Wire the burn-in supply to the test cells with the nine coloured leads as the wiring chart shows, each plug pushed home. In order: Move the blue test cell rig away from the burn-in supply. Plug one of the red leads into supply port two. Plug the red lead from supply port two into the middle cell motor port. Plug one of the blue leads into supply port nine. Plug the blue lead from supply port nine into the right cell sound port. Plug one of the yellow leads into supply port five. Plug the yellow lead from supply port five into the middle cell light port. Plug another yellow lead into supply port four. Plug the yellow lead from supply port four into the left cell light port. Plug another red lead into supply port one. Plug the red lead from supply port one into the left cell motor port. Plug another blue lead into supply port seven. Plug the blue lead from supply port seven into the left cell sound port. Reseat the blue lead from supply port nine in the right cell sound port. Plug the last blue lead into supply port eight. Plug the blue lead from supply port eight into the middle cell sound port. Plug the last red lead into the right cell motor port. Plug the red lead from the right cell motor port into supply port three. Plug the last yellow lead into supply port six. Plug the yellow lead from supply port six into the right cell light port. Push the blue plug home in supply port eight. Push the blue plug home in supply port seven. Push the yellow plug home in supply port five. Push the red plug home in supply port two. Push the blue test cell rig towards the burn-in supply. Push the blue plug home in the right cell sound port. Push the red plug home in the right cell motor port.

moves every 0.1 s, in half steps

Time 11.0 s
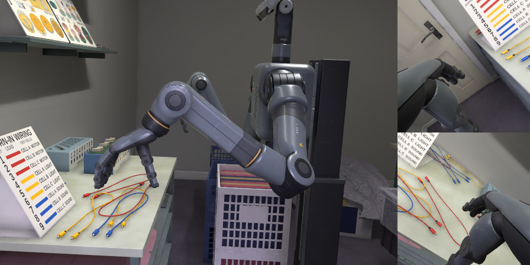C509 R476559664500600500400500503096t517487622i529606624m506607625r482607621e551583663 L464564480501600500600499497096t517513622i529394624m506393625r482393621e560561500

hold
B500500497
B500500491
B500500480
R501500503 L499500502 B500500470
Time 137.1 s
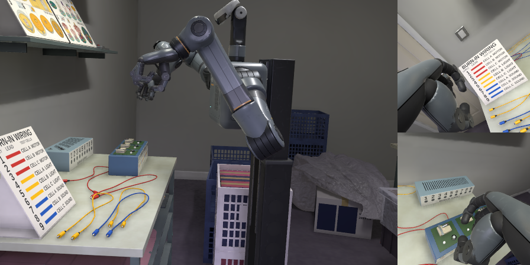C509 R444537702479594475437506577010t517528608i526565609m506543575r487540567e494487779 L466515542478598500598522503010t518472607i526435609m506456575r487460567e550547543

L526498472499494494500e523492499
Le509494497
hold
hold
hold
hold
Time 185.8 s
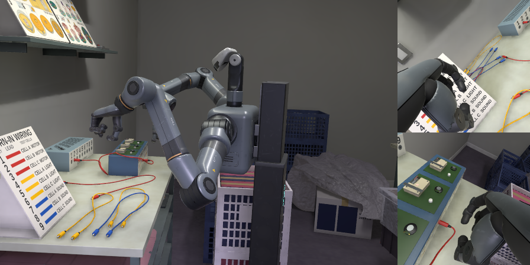C509 R452584718475596488503513599010t517528608i526565609m506544575r487541566e505512772 L426559582482598507591519465010t518472607i526435609m506456575r487460567e504589551

R446456391502474504500
R444468387501474506500
R444478387501474506500
R444486387500474507500
R445494385500472507500
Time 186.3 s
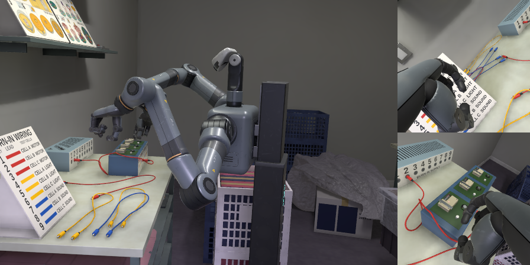C509 R437577687475595483478511597010t517528608i526565609m506544575r487541566e488508750 L426559582482598507592519465010t518472607i526435609m506456575r487460567e504589551

R446502383500472507500e458504409
R445510382500474507500
R446516383500474507500
R447526386500474507500
R450540393500474507500
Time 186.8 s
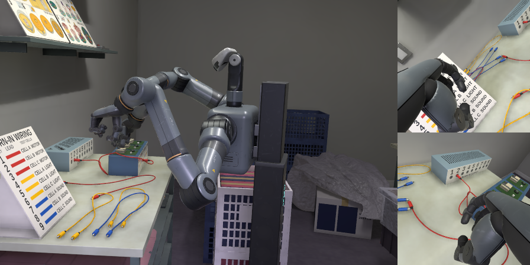C509 R422582655475594478455509589010t517528608i526565609m506544575r487541566e478513723 L426559582482598507592519465010t518472607i526435609m506456575r487460567e504589551

R457552403498478506500
R470558431498484506500
R482554463498490506500
R491534489
R497512501
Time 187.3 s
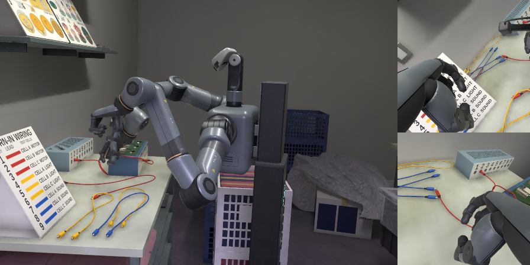C509 R417594641475594475446507584010t517528608i526565609m506544575r487541566e475522709 L426559582482598507591519465010t518472607i526435609m506456575r487460567e504589551

R501500503
hold
R500500500
hold
R499500502
hold
R499500504 B500500501
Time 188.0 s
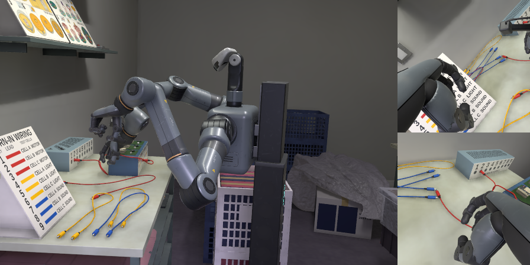C509 R417594642474593475446508584010t517528608i526565609m506544575r487541566e475522710 L426559582482598507591519464010t518472607i526435609m506456575r487460567e504589551

R499500504 L502500497 B500500503
L503500495 B500500505
R501498503500502500500 L505500493500498500500 B500500506
R499498504 L505500493 B500500507
R499500509500502500500 B500500507
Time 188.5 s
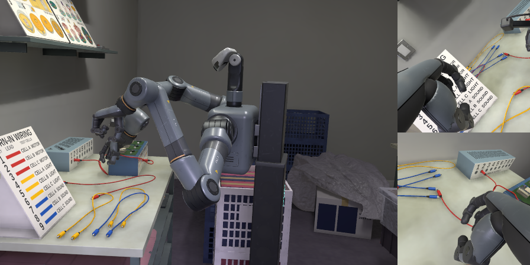C509 R417594640475593475445508583010t517528608i526565609m506544575r487541566e474522709 L428559579482598507592519467010t518472607i526435609m506456575r487460567e507590551

R498500513 L503498499 B500500508
R497500515500502500500 L503498499 B500500509
R498500513500504500500 L502500497500498500500 B500500510
R499500516500504500500 L502500497 B500500510
R498500518500504500500 L502500497 B500500511
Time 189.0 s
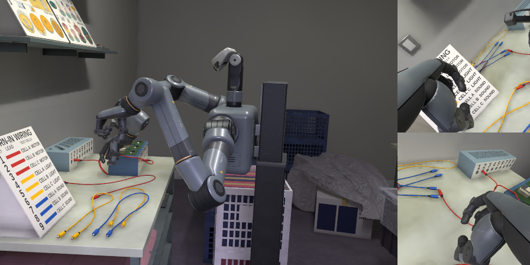C509 R417594640475593474444508583010t517528608i526565609m506544575r487541566e472521709 L432559574482598506594519471010t518472607i526435609m506456575r487460567e511590550

R496500519500504500500 L504500498 B500500512
R498500521500504500500 L504500498 B500500513
R497500522500506500500 L502500497500498500500 B500500514
R496500524500506500500 L502500497 B500500515
R496500524500504500500 L502500497 B500500516
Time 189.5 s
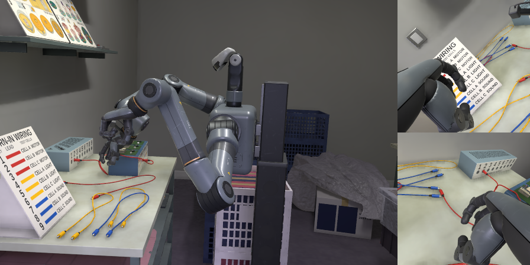C509 R417594639475593474444508582010t517528608i526565609m506544575r487541566e470521709 L438559567481598505595519477010t518472607i526435609m506456575r487460567e517590548

R496498527500506500500 L504500498 B500500516
R495498528500506500500 L504498498 B500500517
R496500531500506500500 B500500518
R495500533501508498500 L501500498 B500500518
R495500533501508498500 B500500519
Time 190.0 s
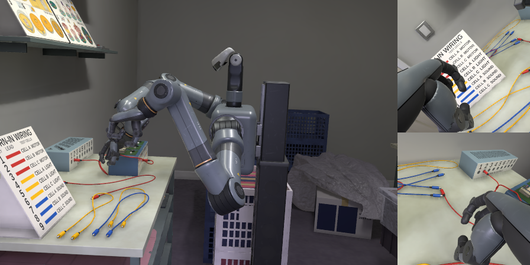C509 R417594638475593474444508582010t517528608i526565609m506544575r487541566e465519709 L446559558481598503597519484010t518472607i526435609m506456575r487460567e527591546

R495500533500508500500 L502500497500498500500 B500500519
R495500535500508500500 L504500498 B500500520
R494498537500508500500 B500500521
R494500537500506500500 L503500499 B500500522
R492500536500508500500 B500500522
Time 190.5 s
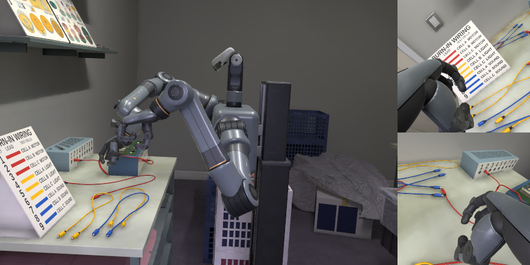C509 R417594637475593474443508582010t517528608i526565609m506544575r487541566e462518709 L454559551481598502598519492010t518472607i526435609m506456575r487460567e535591545

R493500539500510500500 L501498498 B500500522
R495500540500510500500 L501498498 B500500523
R493500542500508500500 L503500499 B500500523
R492498543500508500500 L503500499 B500500523
R493500542501510498500 L503498499500498500500 B500500523
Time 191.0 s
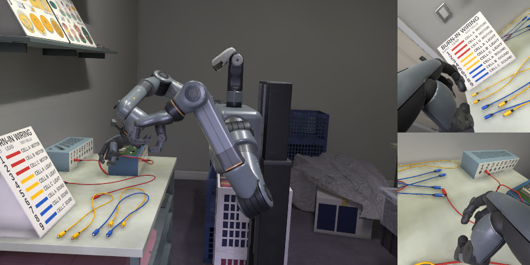C509 R417594637475593473443508582010t517528608i526565609m506544575r487541566e458517709 L465559542481598500598519501010t518472607i526435609m506456575r487460567e545591544

R493500542501510498500 B500500524
R492500543500510500500 L501500498 B500500525
R491500545502510501500 B500500525
R493500546502510501500 B500500525
R493498546500510500500 B500500525
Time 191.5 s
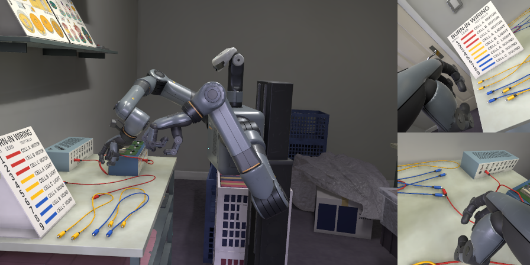C509 R418594637475593474443508582010t517528608i526565609m506544575r487541566e453516709 L477559535481598498598519511010t518472607i526435609m506456575r487460567e557591544

R491498545500510500500 B500500525
R493500546500510500500e504490529 B500500525
R493500546500510500500 B500500525
R493498546500510500500 B500500525
R492500548501510498500 B500500525
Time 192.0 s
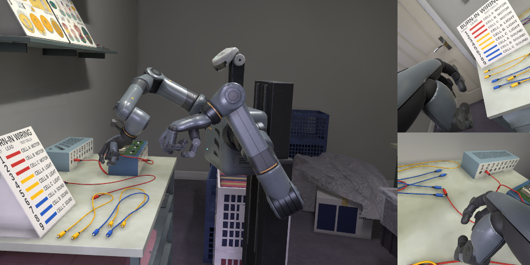C509 R418593637475593474443508581010t517528608i526565609m506544575r487541566e450514708 L490559528481598496596519520010t518472607i526435609m506456575r487460567e568591546

R490500546501510498500 B500500525
R493500546500510500500 B500500525
R493500546500510500500 B500500524
R493500546500510500500 B500500524
R493500546500510500500 B500500524
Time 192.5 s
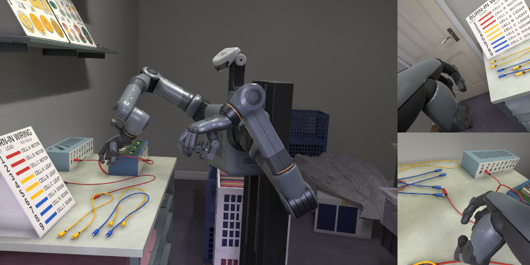C509 R418594637476593473443508581010t517528608i526565609m506544575r487541566e445514708 L504559523481598494593519530010t518472607i526435609m506456575r487460567e581591549

R491500545502510501500 B500500524
R492500543502510501500 B500500524
R492500543500510500500 B500500524
R492500543500510500500 L499500502 B500500523
R491500545500510500500 B500500522
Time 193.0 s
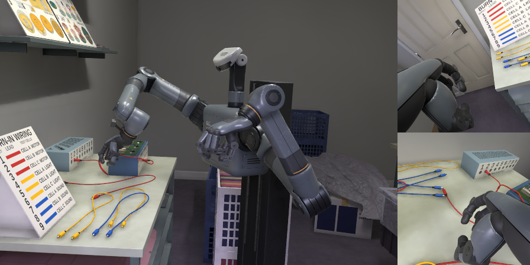C509 R418594637475593474443508582010t517528608i526565609m506544575r487541566e442513708 L515559520482598493591519537010t518472607i526435609m506456575r487460567e589591551

R491500545501510498500 L497500501 B500500522
R492500543501510498500 L497500501 B500500522
R495500540500508500500e509494530 L497500501500502500500 B500500521
R493500539500508500500 B500500520
R495498540500508500500 L497498501 B500500520
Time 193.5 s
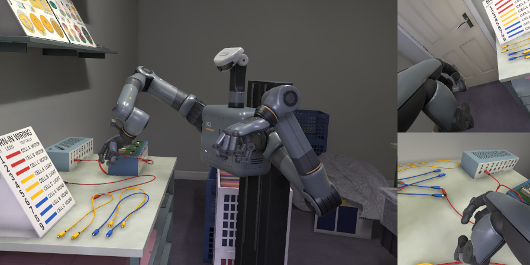C509 R417594638476593474443508582010t517528608i526565609m506544575r487541566e440513708 L526559518482598492588519544010t518472607i526435609m506456575r487460567e598591555

R493500539500508500500 B500500519
R494500537502508501500 L497500501 B500500518
R494500537502510501500 L497500501 B500500518
R495500533500508500500 L497500501 B500500518
R495500533500506500500 B500500517
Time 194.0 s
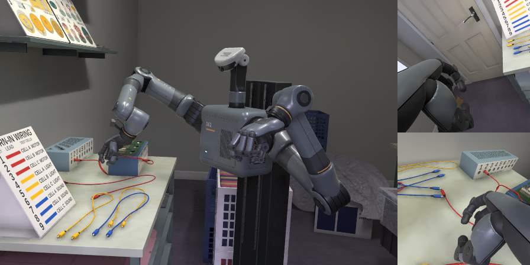C509 R417594638475593474443508582010t517528608i526565609m506544575r487541566e438514709 L536559516483598491585519550010t518472607i526435609m506456575r487460567e606591558

R495500533501508498500 L497500501 B500500516
R495500533501508498500 L496500502500502500500 B500500515
R494500530500506500500 L494500501 B500500514
R495500528500506500500 B500500513
R496500527500506500500 L497500501 B500500512
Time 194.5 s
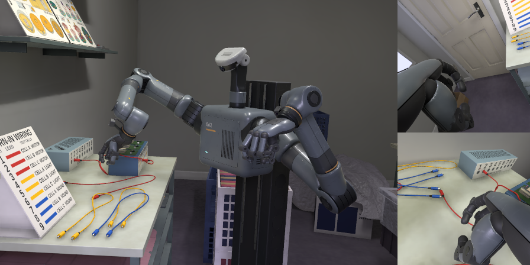C509 R417594639475593474444508583010t517528608i526565609m506544575r487541566e437515710 L543559516484598490582519553010t518472607i526435609m506456575r487460567e611590561

R496500524500506500500 L497500501 B500500512
R497500522500506500500 L497500501 B500500511
R497500522 L496500499500502500500 B500500510
R495500521500504500500 L494500501 B500500509
R496500519500504500500 L494498501 B500500508
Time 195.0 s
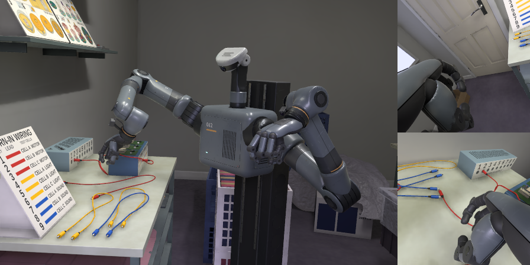C509 R417594640475593474445508583010t517528608i526565609m506544575r487541566e436516711 L547559516484598489581519556010t518472607i526435609m506456575r487460567e615590563

R498500518502504501500 B500500507
R499500516502504501500 L497500501 B500500506
R498500513500504500500 L496500499 B500500505
R498500511 L496500499500502500500 B500500505
R499500509500502500500 L494500501 B500500504
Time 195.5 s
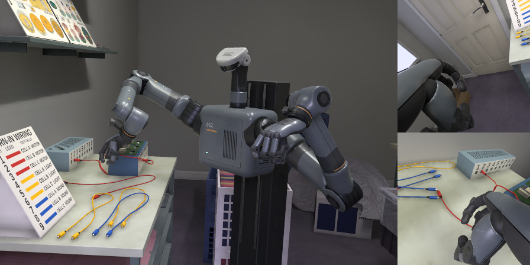C509 R417594641475593475445508583010t517528608i526565609m506544575r487541566e436517712 L549559516484598489580519557010t518472607i526435609m506456575r487460567e617590564

R499500509
R499498509500502500500 L496500499
R498498506 L494500501
R499500504 L494498501500502500500
hold
